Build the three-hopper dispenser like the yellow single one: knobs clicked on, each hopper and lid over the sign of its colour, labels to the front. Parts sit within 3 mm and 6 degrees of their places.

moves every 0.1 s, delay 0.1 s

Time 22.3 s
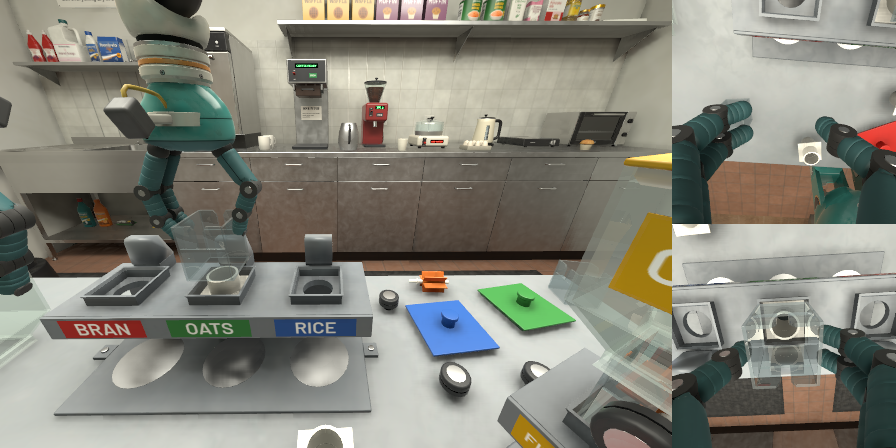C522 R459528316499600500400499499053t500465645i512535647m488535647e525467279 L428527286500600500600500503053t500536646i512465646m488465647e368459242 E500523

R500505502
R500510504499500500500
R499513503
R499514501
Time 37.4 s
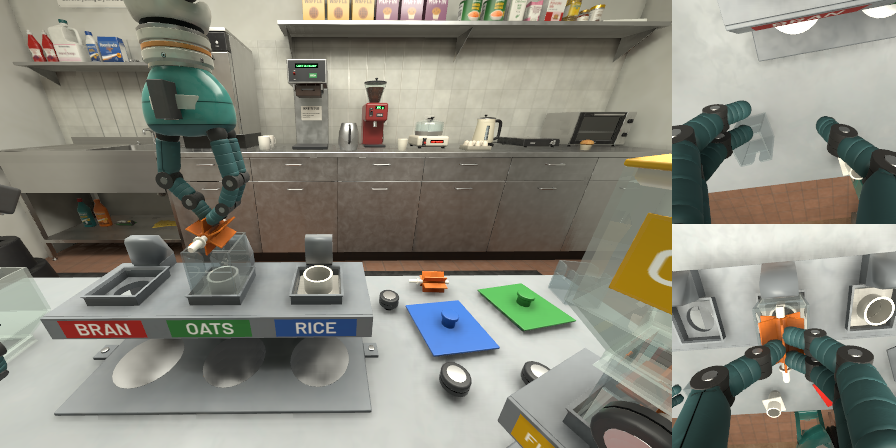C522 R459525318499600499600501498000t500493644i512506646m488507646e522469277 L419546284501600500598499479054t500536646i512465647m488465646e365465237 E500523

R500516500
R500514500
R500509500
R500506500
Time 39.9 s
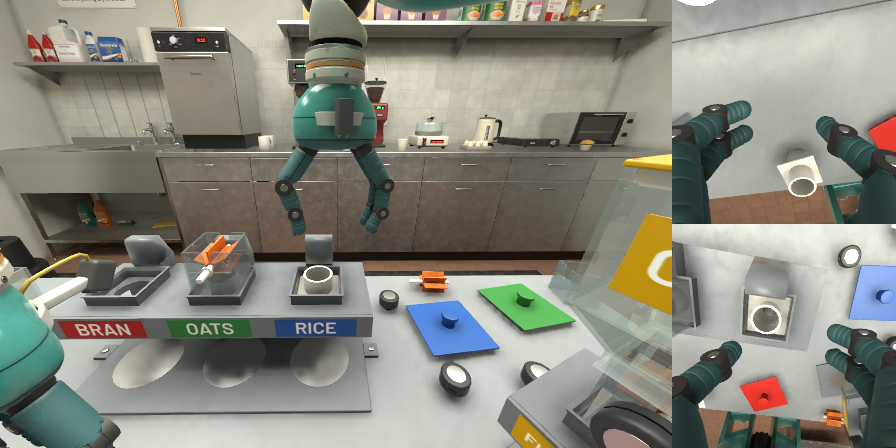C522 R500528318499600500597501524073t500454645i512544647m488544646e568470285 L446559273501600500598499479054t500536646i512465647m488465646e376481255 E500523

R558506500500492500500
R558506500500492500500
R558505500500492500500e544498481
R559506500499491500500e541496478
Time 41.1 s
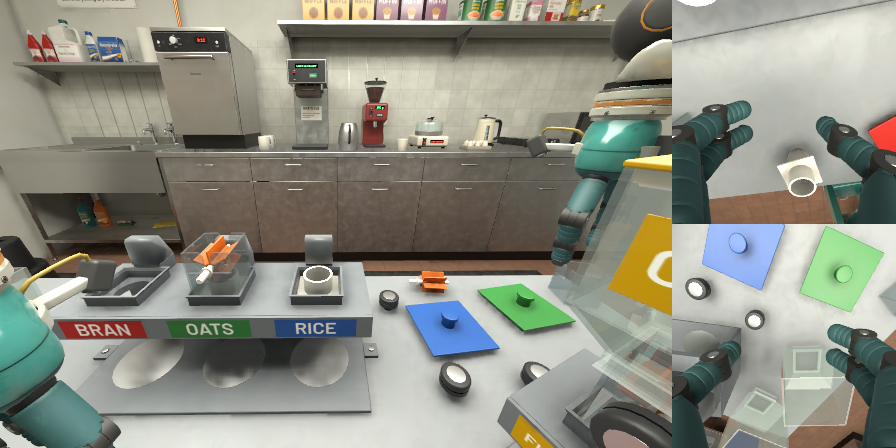C522 R578536319499600500581500558073t500454645i512544647m488545646e620470256 L446559273501600500598499479054t500536646i512465647m488465646e376481255 E500523

R558508500500492500500e514498481
R558509500500492500500e511500483
R558511499501491499500
R557514498500491499500
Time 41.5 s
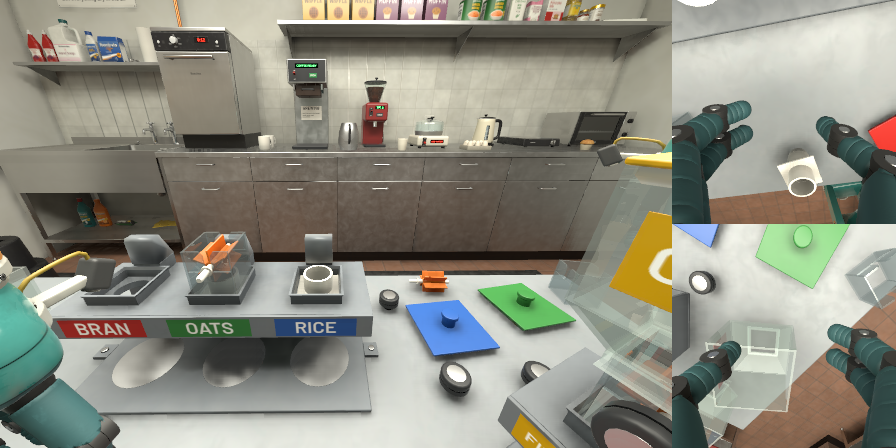C522 R603539319499600500573501568073t500454645i512544647m488545646e626469248 L446558273501600500598499479054t500536646i512465647m488465646e376481255 E500523

R555516498500491500500
R553520496501490500500
R550523494501491500500
R543523493500492499500
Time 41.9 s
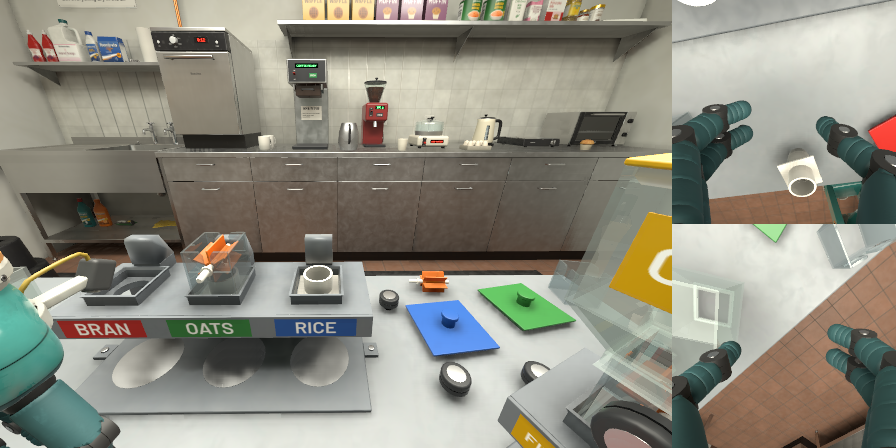C522 R628547318499600501563500578073t500454645i512544647m488545646e628472244 L446559273501600500598499479054t500536646i512465647m488465646e376481255 E500523

R535520494500493499500
R526516496500494500500
R519512497500496500500
R510507499
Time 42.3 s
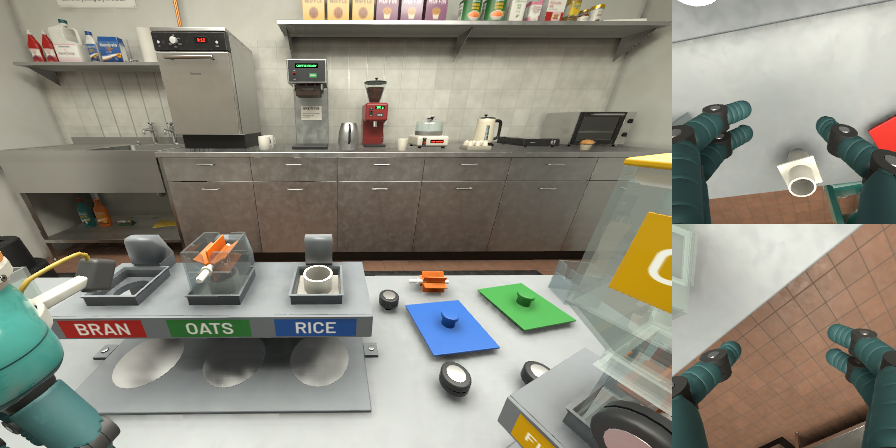C522 R644556316499600500555500584073t500454645i512544647m488545646e628478245 L446559273500600500598499479054t500536646i512465647m488465646e376481255 E500523

hold
hold
hold
B499498504
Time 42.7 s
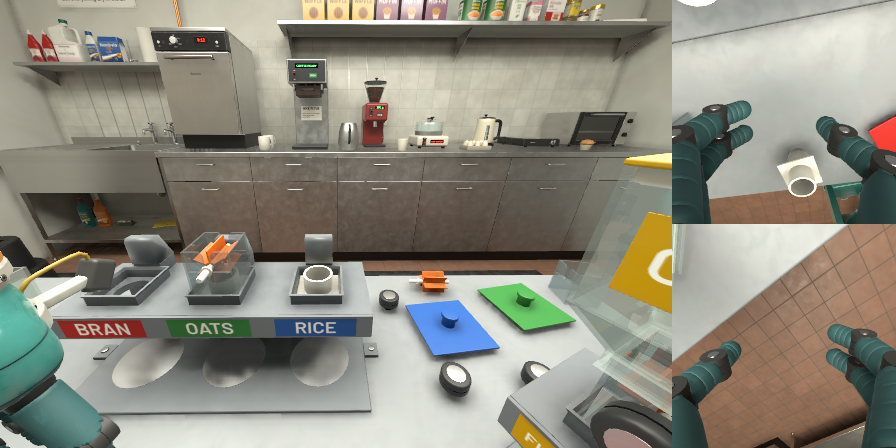C522 R647558315499600501553500585073t500454645i512544647m488545646e627479245 L446559273500600500598499479054t500536646i512465647m488465646e376481255 E500523

B496493516
B492486533
R501500499 B489479548
B487473559
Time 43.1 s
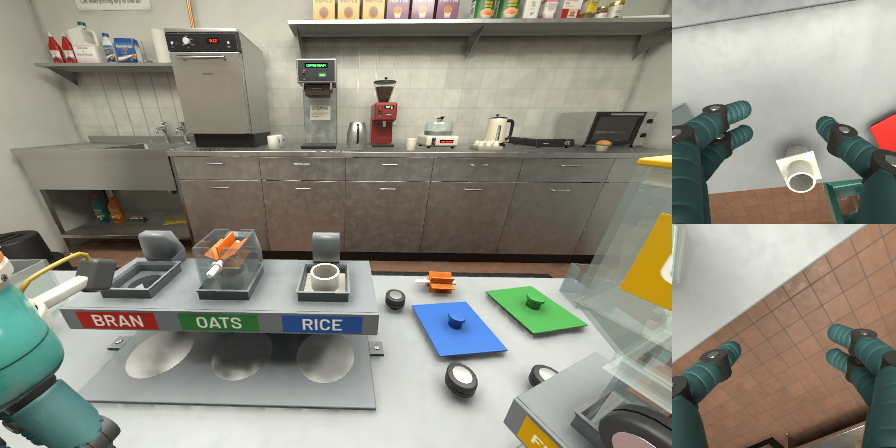C522 R647557315499600501553500585073t500454645i512544647m488545646e628479245 L446559273501600499598499479054t500536646i512465647m488465646e376481254 E500523

B485470564
B485471565
B487473561
B489477551
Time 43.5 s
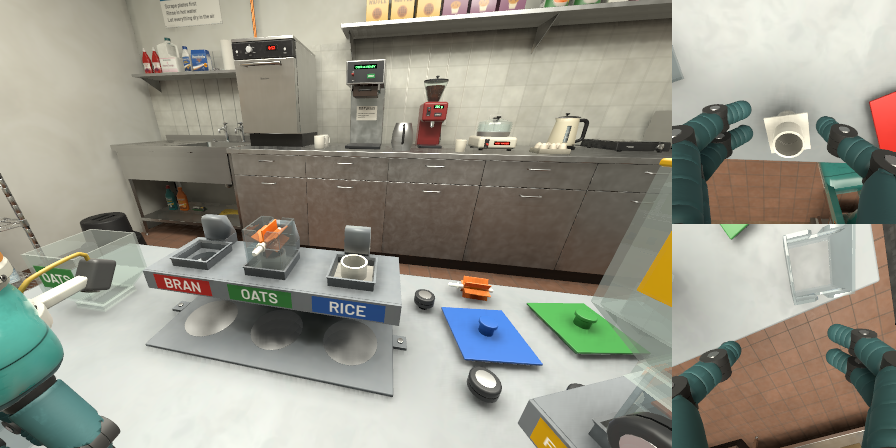C522 R647558315499600501553500585073t500454645i512544647m488545646e627479245 L446559273500600500598499479054t500536646i512465647m488465646e376481255 E500523

B492484537
B495491521
hold
hold
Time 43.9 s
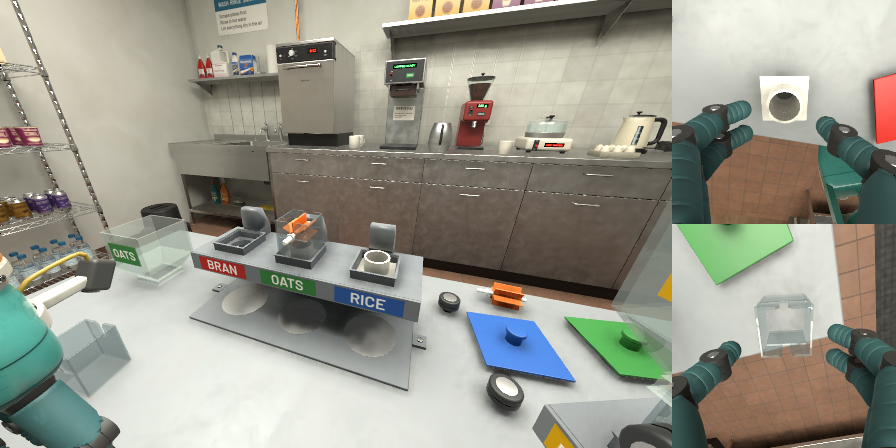C522 R647558315499600500553500585073t500454645i512544647m488545646e627479245 L446559273500600500598500479054t500536646i512465647m488465646e375481255 E500523

hold
hold
hold
R502509499
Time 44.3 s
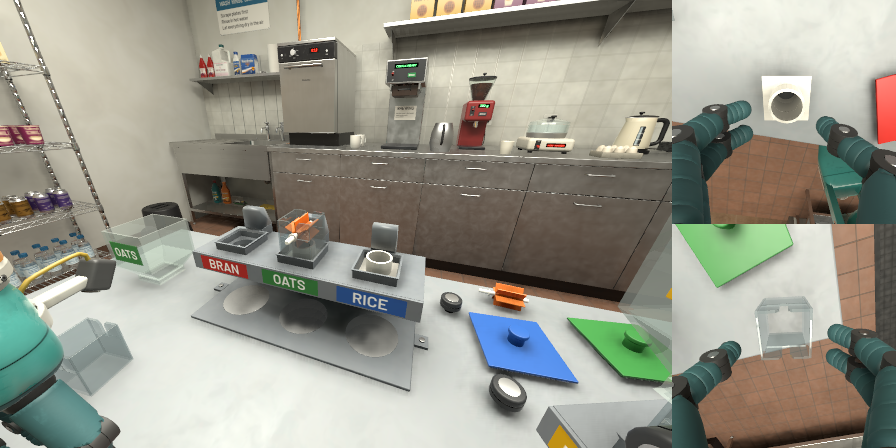C522 R647557315499600501553500585073t500454645i512544647m488545646e628479245 L446559273501600500598499479054t500536646i512465647m488465646e376481255 E500523

R503519499t500504500i500497500m500496500
R502523500m500497500
R500519501t500503500m500497500
R500515500t500509500i500490500m500490500
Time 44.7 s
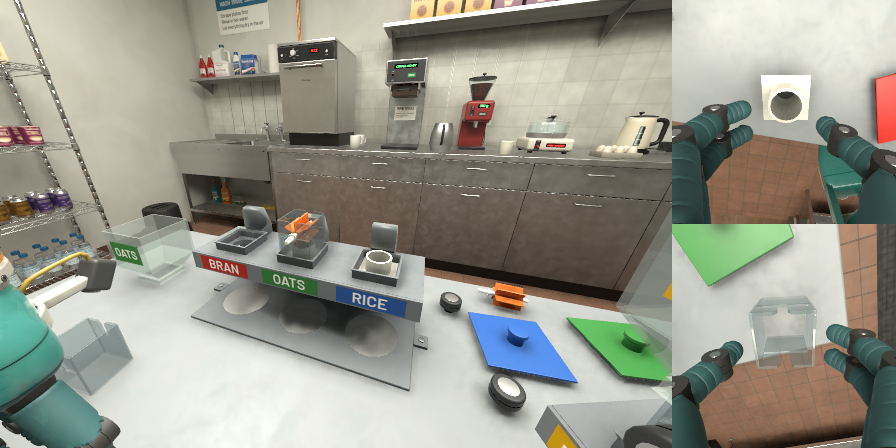C522 R648564315499600500553500585069t500457646i512543647m488542646e626483246 L446559273500600500598499479054t500536646i512465647m488465646e376481255 E500523

R500510500t500512500i500488500m500488500
R500505500t500512500i500488500m500488500
Rt500504499i500498499m500498499
Rt500510498i500494499m500494499
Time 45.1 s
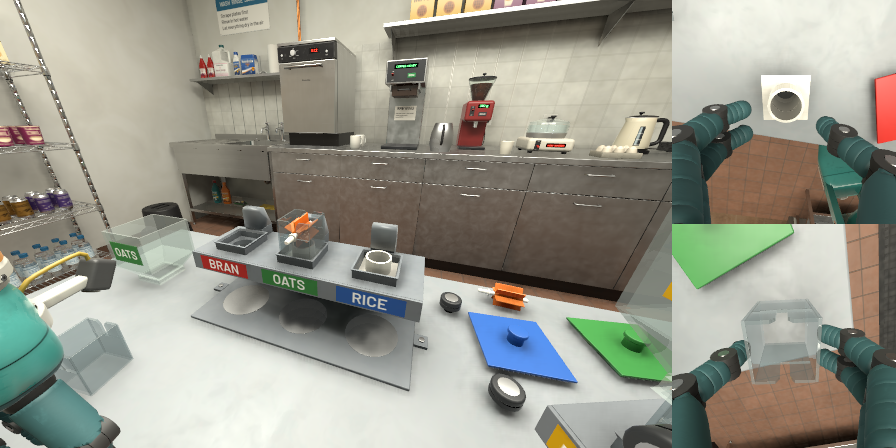C522 R648568315499600501553500585054t500464646i512535647m488535647e625486248 L446559273500600500598499479054t500536646i512465647m488465646e376481255 E500523

R500501500t500517496i500489498m500489498
R500496500t500516496i500488498m500488498
R500490500t500517496i500486497m500485497
R500481500
R497475500501498500500
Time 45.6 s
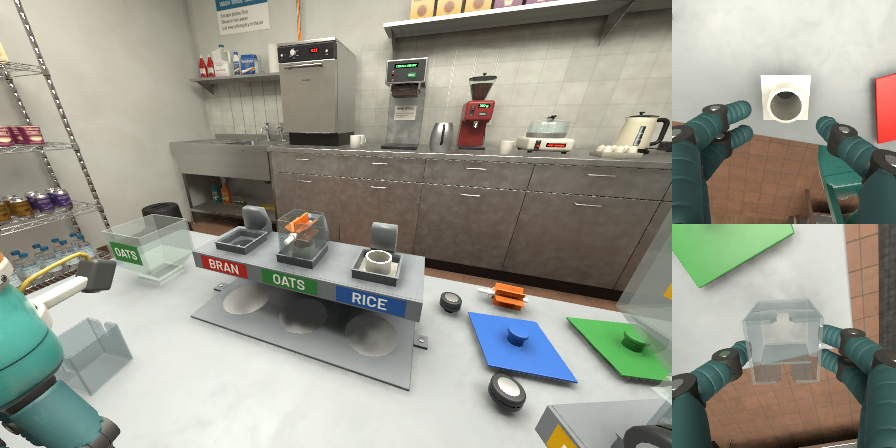C522 R648567315499600501553500585053t500465645i512535647m488535646e626485247 L446559273500600500598499479054t500536646i512465647m488465646e376481255 E500523

R481474499501489500500
R463477499500480500500
R451480499499476500500e505482493
R445482500499477500500e502484497
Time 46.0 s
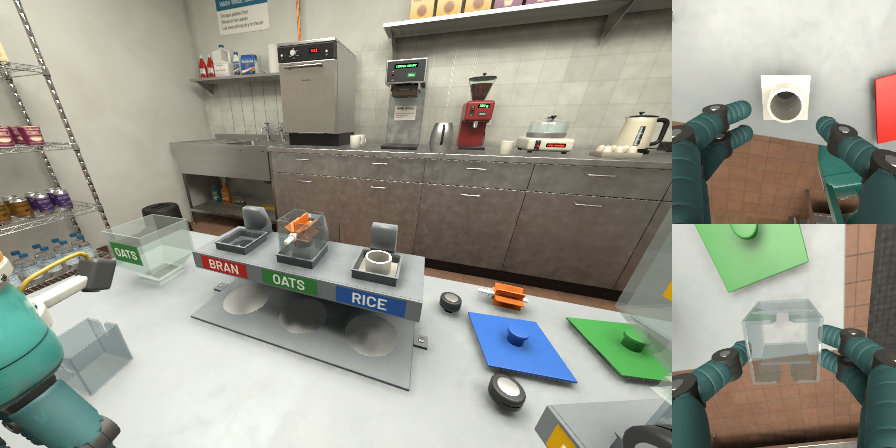C522 R639556315500600502539499592053t500465645i512535647m488535646e629478242 L446559273500600500598500479054t500536646i512465647m488465646e376481255 E500523

R443483500500478500500
R443484500500478500500
R443483502500479501500
R442484502499480501500
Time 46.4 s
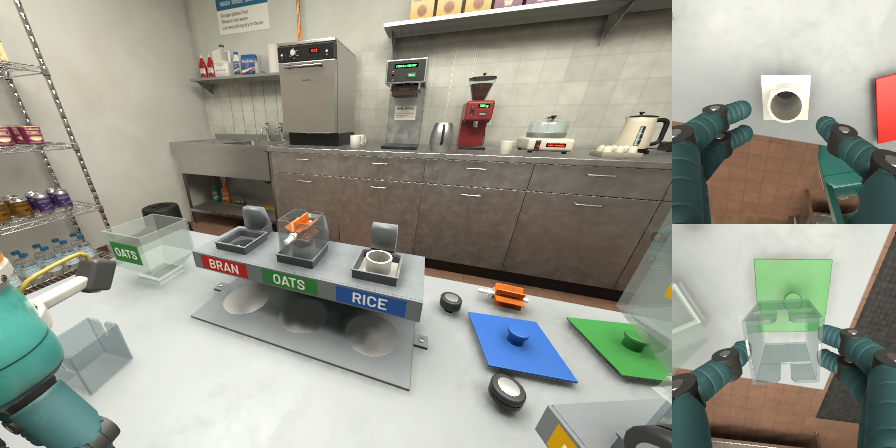C522 R615548315500600502506498600053t500465645i512535647m488535646e630472242 L446559273500600500598499479054t500536646i512465647m488465646e376481255 E500523

R442484502499480500500
R443484503500480500500e487497520
R443484503500480501500
R443483502500481501500
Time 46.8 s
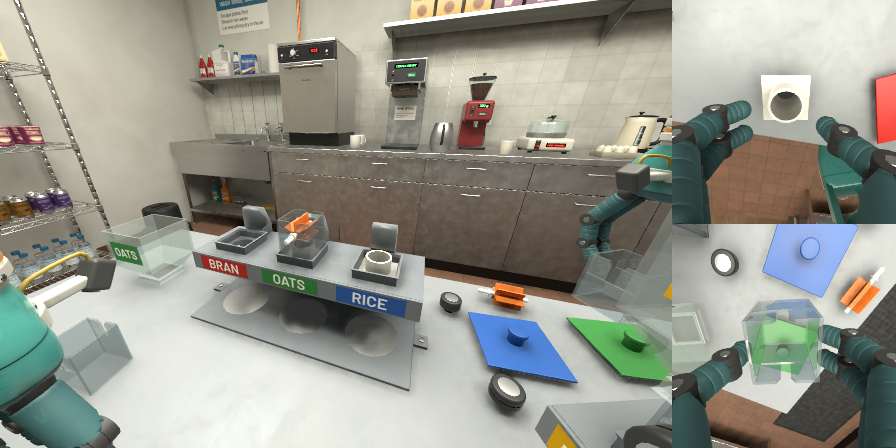C522 R590541315500600501475499597053t500465645i512535647m488535646e625472249 L446559273500600500598500479054t500536646i512465647m488465646e376481255 E500523

R443484502499481500500
R443484502500480500500
R442484502500480501500
R442485502500480501500e469497529
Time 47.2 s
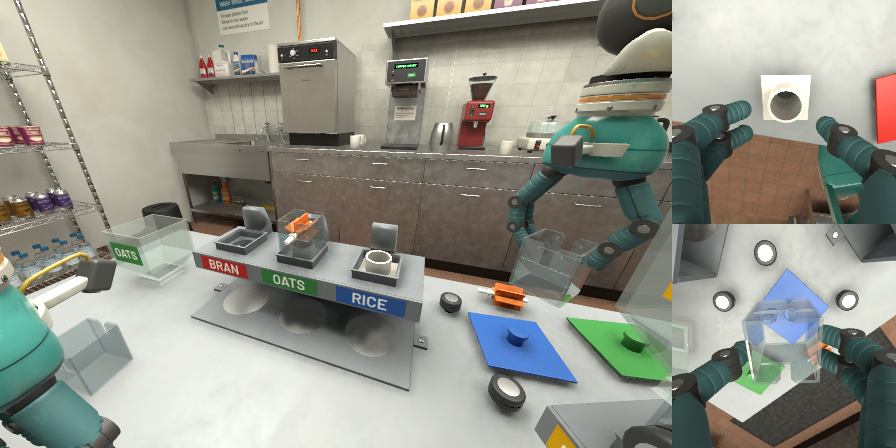C522 R564534316500600501447499585053t500465645i512535647m488535646e616472260 L446559273500600500598500479054t500536646i512465647m488465646e376481255 E500523

R443486503500479500500e465495529
R443487505500479500500
R443488508500479501500
R446492512500480501500
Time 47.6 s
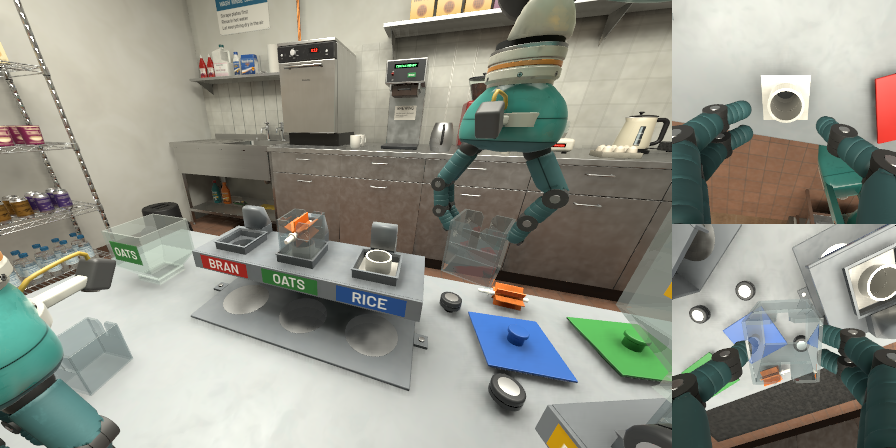C522 R539527317499600501423499564053t500465645i512535647m488535646e601471273 L446558273500600500598500479054t500536646i512465647m488465646e376481255 E500523

R454497516500482500500
R464502518500485500500
R474504517500489500500
R483504514501493500500
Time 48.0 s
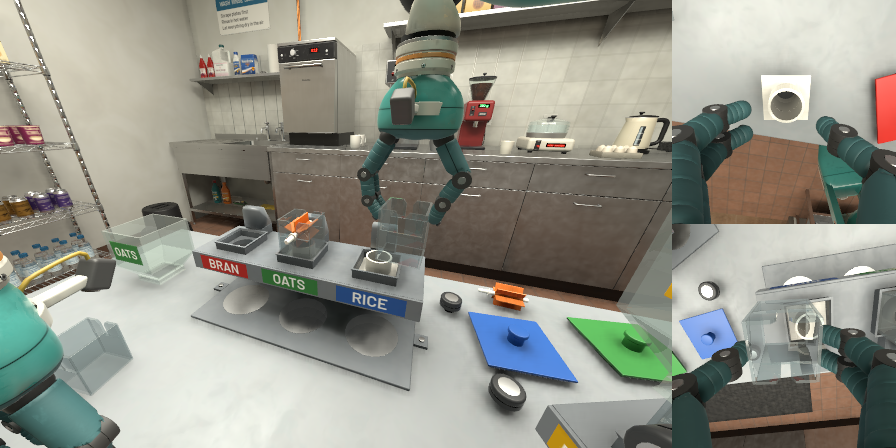C522 R519526324499600500409499541053t500465645i512535647m488535646e582471282 L446558273500600500598500479054t500536646i512465647m488465646e376481255 E500523

R491502508501496500500
hold
hold
hold
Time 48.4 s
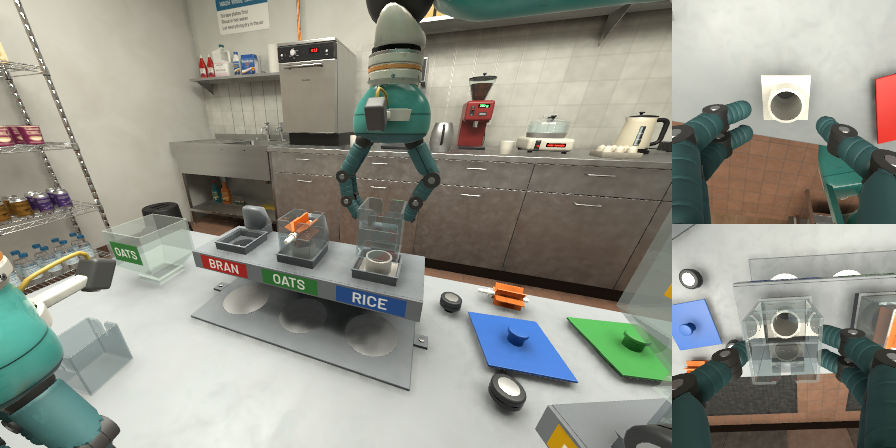C522 R514527327499600501406499534053t500465645i512535647m488535646e575472284 L446558273500600500598499479054t500536646i512465647m488465646e376481255 E500523

R500506504 L501507501500497500500
R500511507 L503515502501495500500t500496500i500504500m500503500
R500515505 L503519501500496500500t500496499i500503499
R501514502 L501517500t500497500i500503500
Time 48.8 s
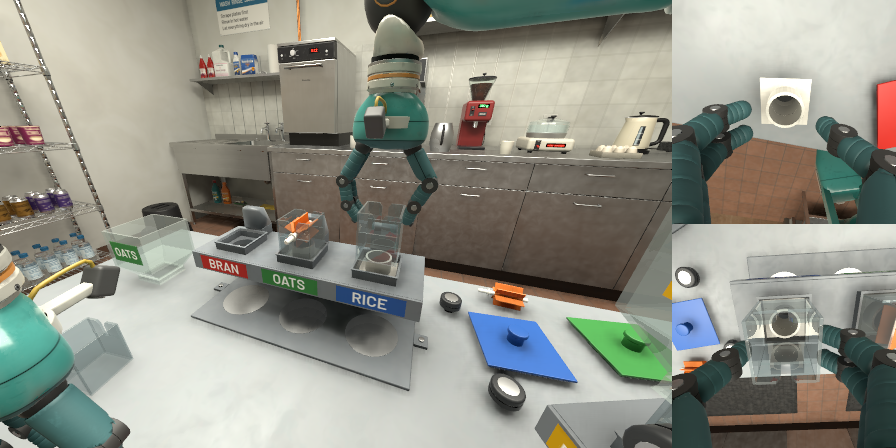C522 R514529329499600501406499534053t500465645i512535647m488535646e575473284 L447562274500600500599500483053t500536646i512465647m488466646e377483255 E500523

R501512500 L500513500t500490500i500510500m500510500
R500509500 L500509500t500488500i500512500m500512500
R500506500 L500505500t500488500i500512500m500512500
R500504500 Lt500497499i500502499m500502499
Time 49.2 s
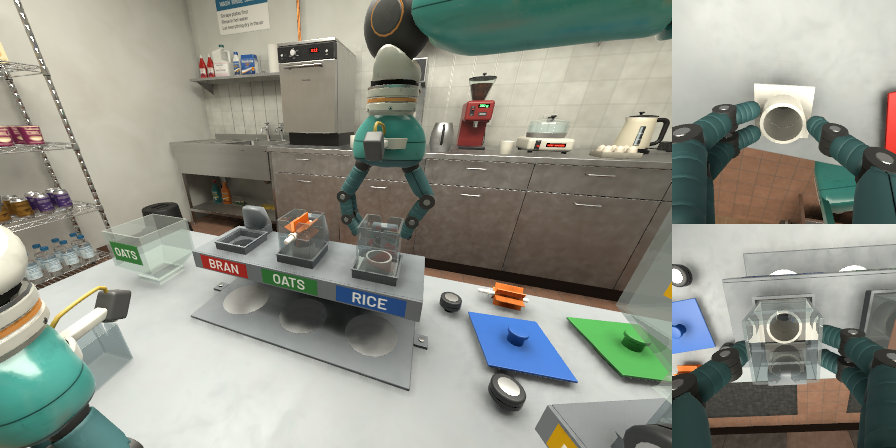C522 R514535329499600501406499534053t500465645i512535647m488535646e574476284 L447568274500600500599500484035t500526646i512474647m488474647e377487255 E500523

Lt500491497i500505498m500505498
Lt500485494i500510496m500510496
Lt500485494m500512496
Lt500484495i500513497m500513497
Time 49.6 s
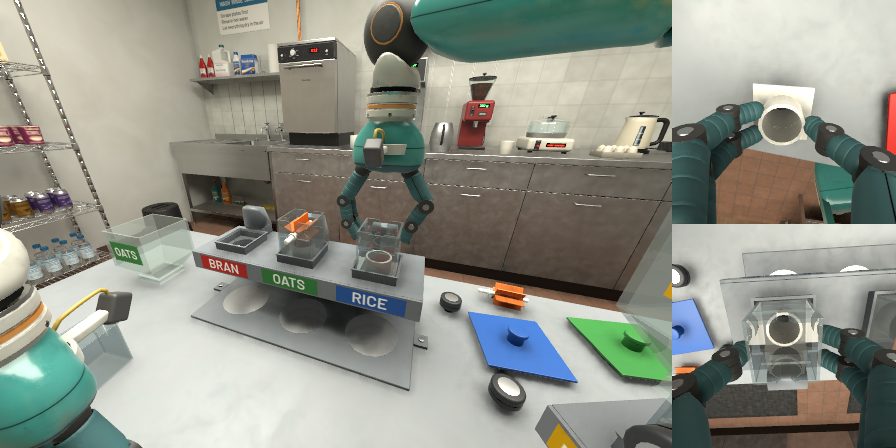C522 R514536329499600501406499534053t500465645i512535647m488535646e575477284 L447568274500600500599500484032t500524645i512476646m488475646e377487255 E500523

Lt500484495
Rt500513497i500489498m500489498 L500499500m500513497
R500500500t500504500i500496500m500496500 L500495500
Rt500499500i500501500m500501500 L500490500t500489497i500508498m500510498
R500499500t500498500i500502500m500502500 L500481500
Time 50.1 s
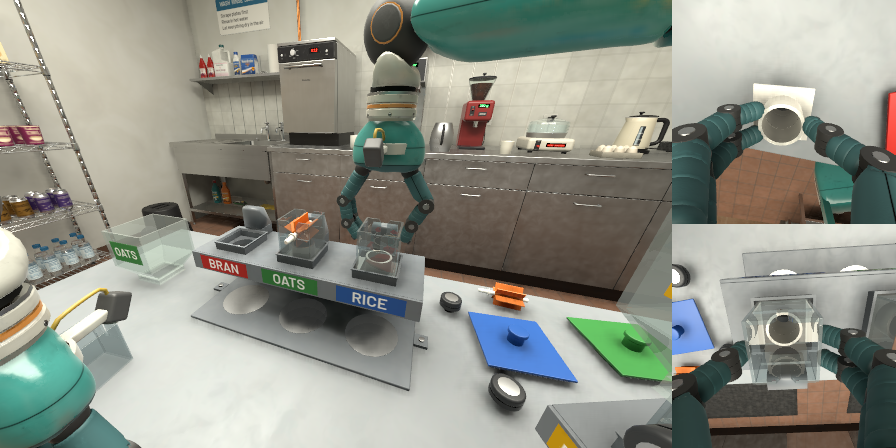C522 R514536329499600501406499534053t500464645i512535647m488535646e575477284 L447567274500600500599500484031t500524645i512476647m488475646e377487255 E500523

R500496500t500497500i500503500m500503500e499494500 L500474503
R500491500t500497500i500504500m500504500 L502471516500502500500
R500487500t500496500i500504500m500504500 L503471531500503501500
R500482500499500500500 L504473542500504501500
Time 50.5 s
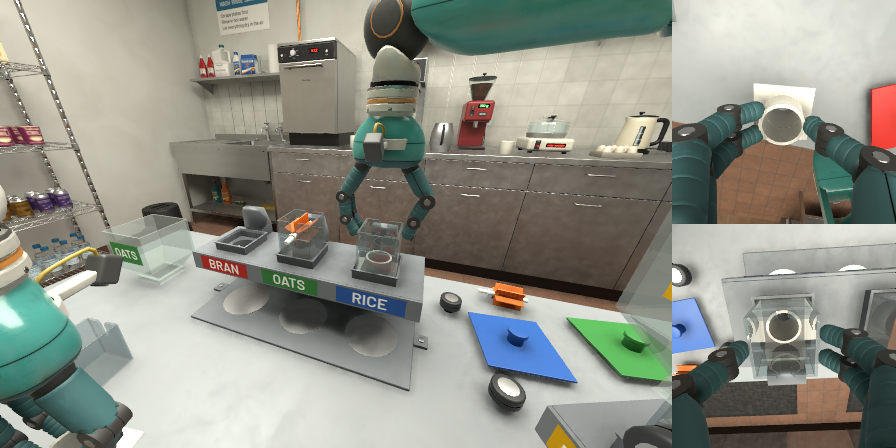C522 R514534329499600501406499534060t500461646i512538647m488538646e574475284 L447557277500600500599500483032t500525645i512476647m488475647e377481256 E500523

R503477501500502500500t500505500i500495500m500495500 L504473549500504500500
R514483505504511501500t500512500i500488500m500488500 L504473551500504500500
R528495509507522503500t500512500i500488500m500488500 L504474551500504500500
R541505511509528505500t500512500i500488500m500488500 L505475551500503500500
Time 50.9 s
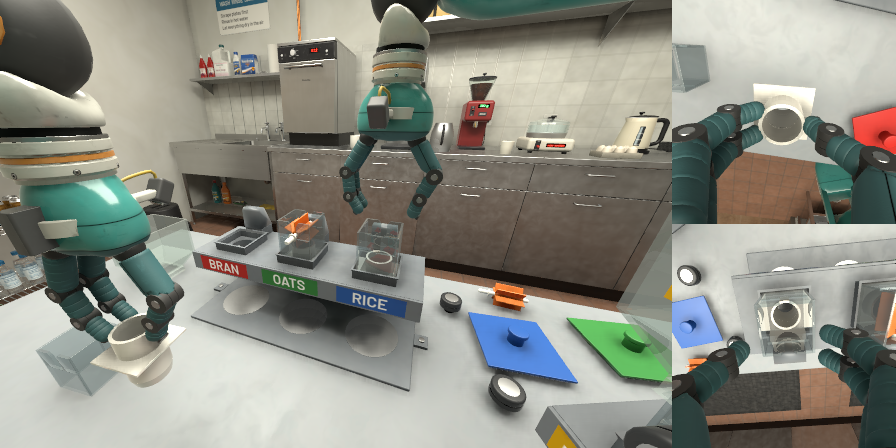C522 R516526330499600503409498541054t500464646i512535647m488535647e577471283 L449545297500600500597500477032t500525645i512476647m488475647e383476263 E500523

R549511513511531505500t500512500i500487500m500488500 L505474551501503500500e524488520
R551519511511531504500t500512500i500487500m500488500 L505475551501504500500
R549527507510530504500t500502500i500498500m500499500e539510479 L505477551501504501500
R547532504510529504500t500507498i500494498m500495499 L505481552500503501500t500488496i500509497m500510497
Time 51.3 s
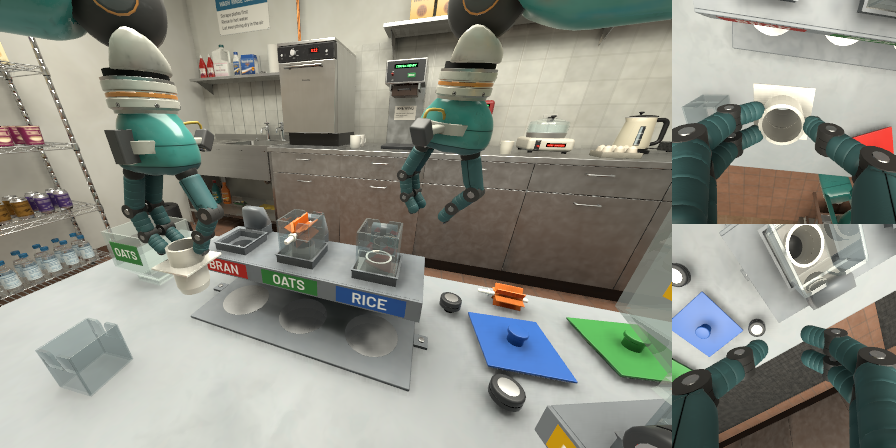C522 R536530336497598520436483575024t500479646i512520647m488521647e595474276 L451534320500600500596500472032t500525645i512476647m488475647e393471272 E500523

R546533503510529504500t500502500i500499500m500498500 L505486551500503500500t500486495i500510497m500512496
R545535503510530504500t500507498i500494499m500494499 L504495546501503500500t500485495i500511497m500513496
R544535502510530504500t500510496i500491497m500491497 L503503539t500484495i500512497
R543535501510530504500t500501500i500499500m500499500 L502507530501501501500
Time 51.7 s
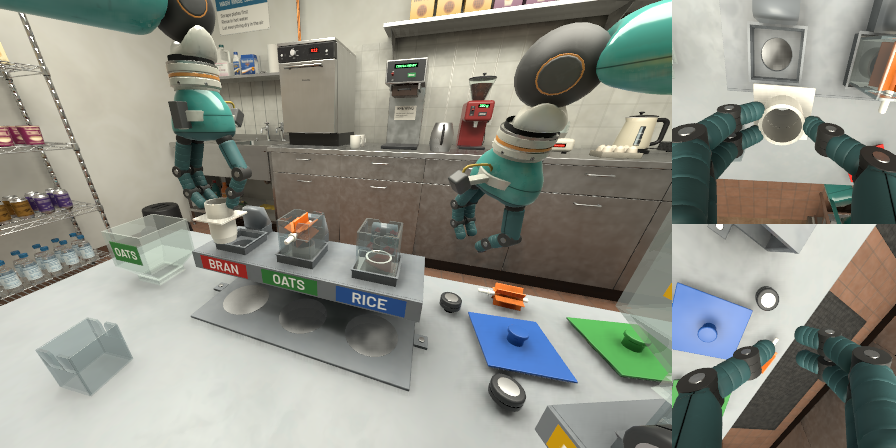C522 R556545338502594534476467591015t500484645i512516646m488517646e609481266 L453528341500600499594500467032t500524645i512476646m488475646e410470280 E500523

R540534500510529504500t500503499i500497499m500497499 L501506522
R535530500509526504500t500495503i500503502m500502502 L500504512501501500500
R527526500508522503500t500501500i500498500m500498500
R519520500506517502500t500496502i500502501m500501501
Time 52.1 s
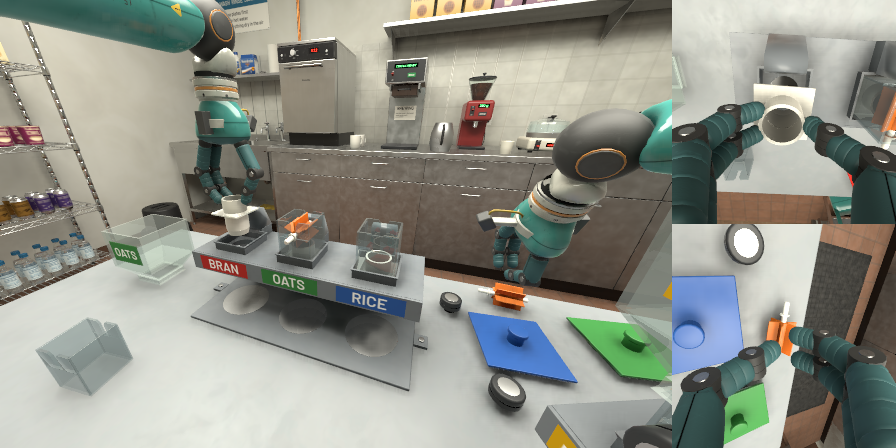C522 R574559339513589544518455587007t500488644i512512645m488513645e615489259 L454530351500600500594500466031t500524645i512476646m488475646e422471284 E500523

R511515500504512502500
R505508500503507501500
hold
hold
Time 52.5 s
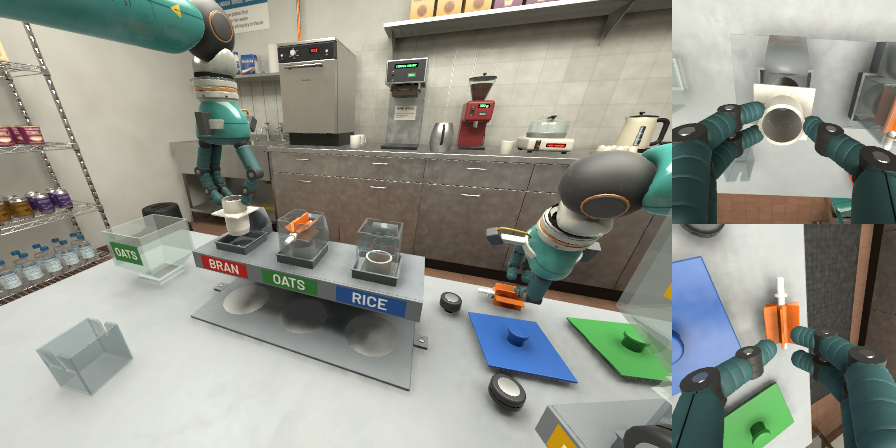C522 R580566339519587546536450579012t500485645i512514646m488514646e616494257 L454530351500600500594500465031t500524645i512476646m488475646e421471284 E500523

hold
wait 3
L500500501
hold
hold
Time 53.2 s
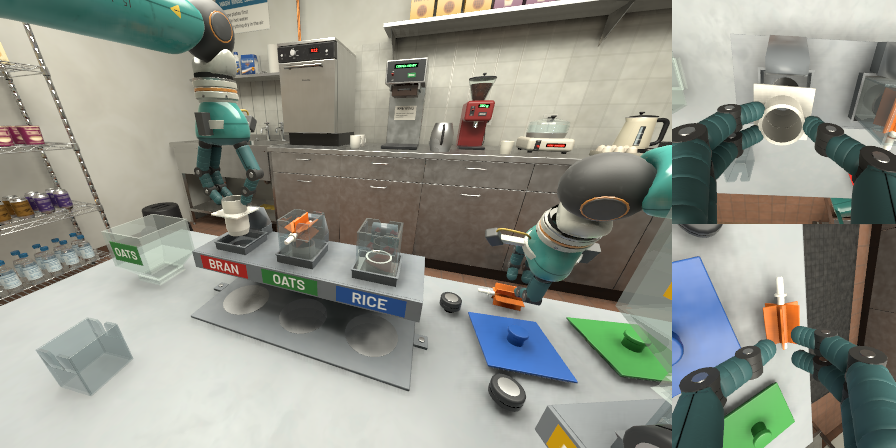C522 R580566339519586547536450579012t500485646i512514646m488514646e616494257 L454531351500600500594500466031t500524645i512476646m488475646e422471284 E500523

hold
R500507503499499500500e497500503 L502510499500498500500
R500514506e494504505 L503520499500497500500
R501516507e494507504 L501526500500498500500
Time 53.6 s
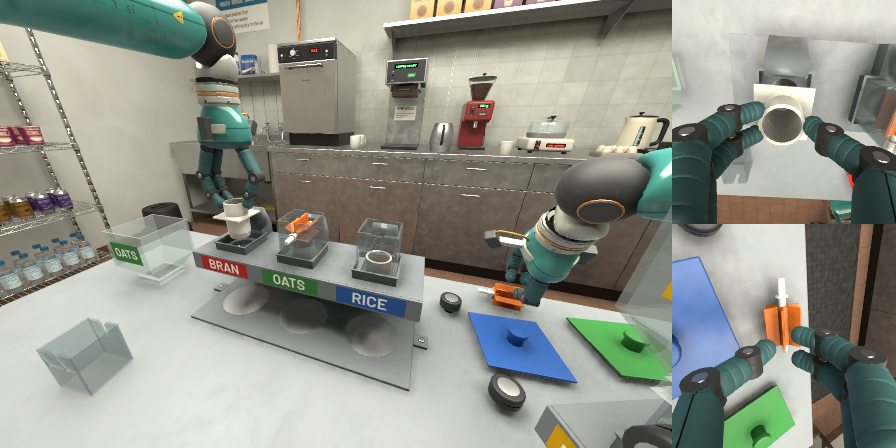C522 R580568340519587546535450579012t500485646i512514646m488514646e615494257 L454533351500600500594500467031t500524645i512476646m488475646e422472284 E500523

R502514507t500504500i500497500m500497500 L500524501
R503509506t500505500i500496500m500496500 L500521500
R502507504t500505500i500496500m500496500 L500517500
Rt500505500i500496500m500496500 L500512500
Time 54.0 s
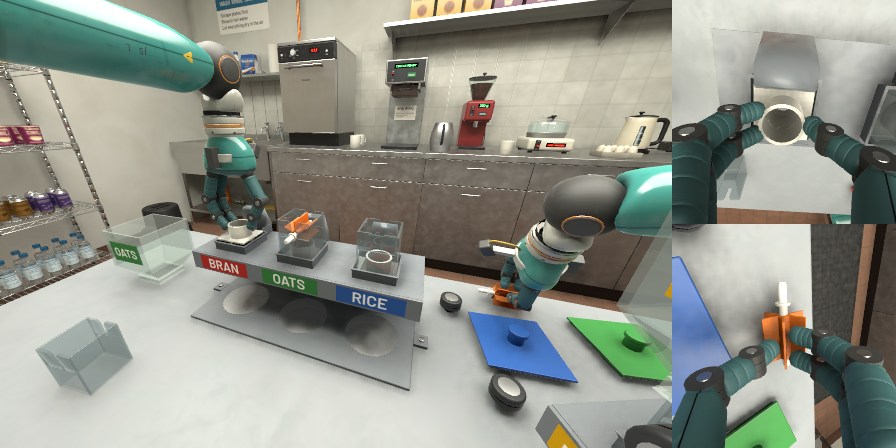C522 R581573343519587546535450579006t500488646i512511646m488511646e613497259 L455543351500600500595500468031t500524645i512476646m488475646e423477284 E500523

Rt500505500i500496500m500496500 L500508500
Rt500505500i500495500m500495500 L500504500
Rt500501500i500499500m500499500
Rt500506497i500496498m500495498
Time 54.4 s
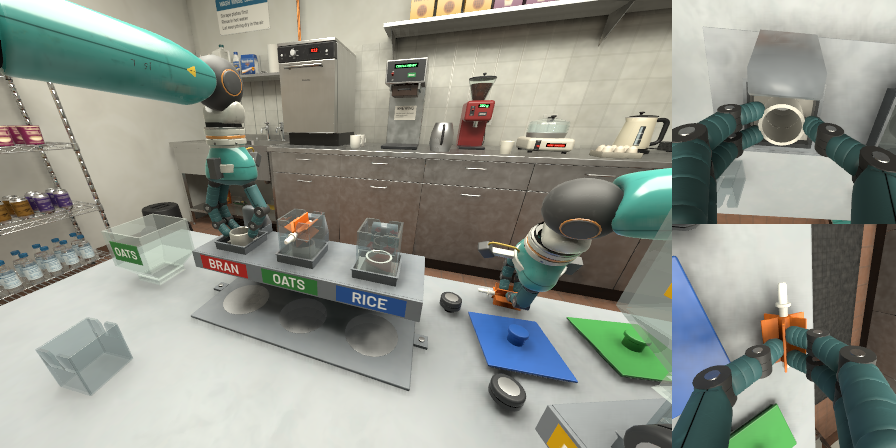C522 R581574343519587546535450579000t500492646i512509647m488508647e612498259 L455546351500600500595500468031t500524645i512476646m488475646e423479284 E500523

Rt500512493i500491495m500491495
Rt500516491i500488494m500488494
hold
R500499500 Lt500488496i500509497m500510497
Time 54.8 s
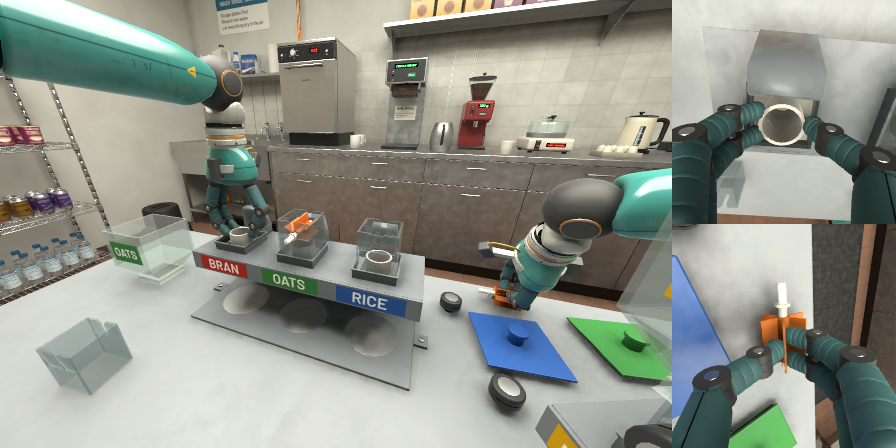C522 R581574343519587546535450579000t500493645i512508646m488508646e612498259 L455546351500600500595500468031t500524645i512476646m488475646e423479284 E500523

R500495500m500488495 Lt500496499i500503499m500503499
R500489500 L500499500t500501500i500499500m500499500
R500481500 L500498500t500502500i500498500m500498500
R498474500500497500500 L500497500t500503500i500497500m500497500
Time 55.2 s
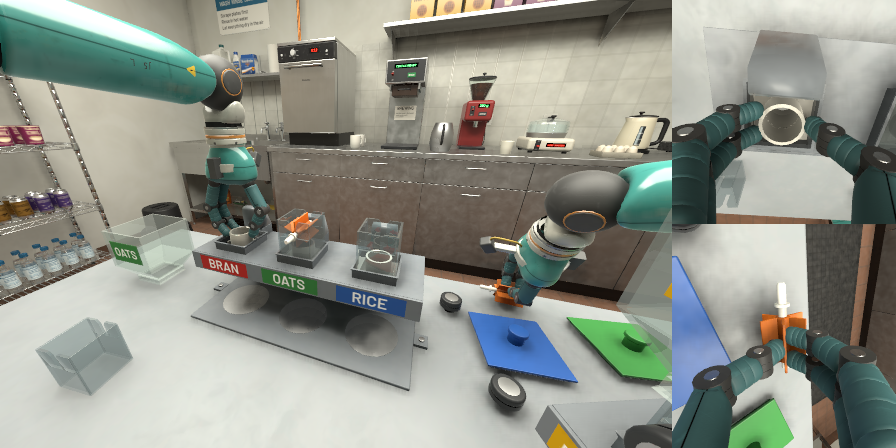C522 R581571343519587546535450579000t500493645i512508646m488508646e613496259 L455546351500600500595500468035t500526645i512475647m488474647e423479284 E500523

R490468497496488498500 L500493500t500504500i500496500m500496500
R480464494492477497500 L500487500
R469460492490471496500 L500480500
R463460489489469495500e496472510 L500478497500499500500t500504500i500496500m500497500
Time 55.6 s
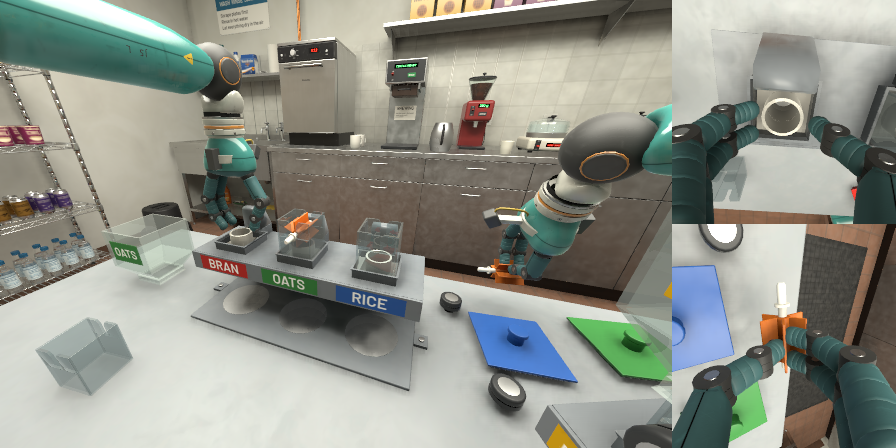C522 R575556341511589543513455589000t500493645i512508646m488508646e616489259 L455542351500600500595501468042t500530646i512471647m488470647e423477284 E500523

R461461489489469496500e491474513 L502488482500494500500t500512500i500488500m500489500
R461463490490470496500e488478514 L504501464500488500500t500515500i500485500m500486500
R459463490490470496500 L506510452500486500500
R458461490489470496500 L509513447499486500500
